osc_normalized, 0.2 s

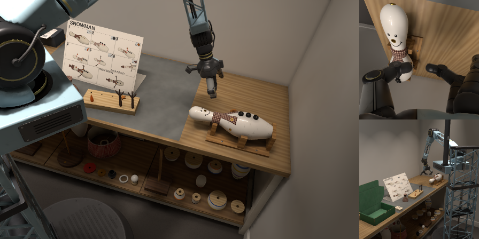R 805 2 166, 19 -35 -92, 73 67 -11, 30, tips 0 -28 158, 30 124 157, 0 25 160, -30 124 157. Base. Camera 22 -619 961, 48 51 -71, 79 -61 10

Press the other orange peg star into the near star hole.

[-0.089, 0.196, 0.002, 0.201, -0.157, -0.128, 0.60, 0.000, 0.000, 0.000, 0.000, 0.000, 0.000, 0.000, 0.000, 0.000, 0.000, 0.000, 0.000, 0.000, 0.000, 0.000]
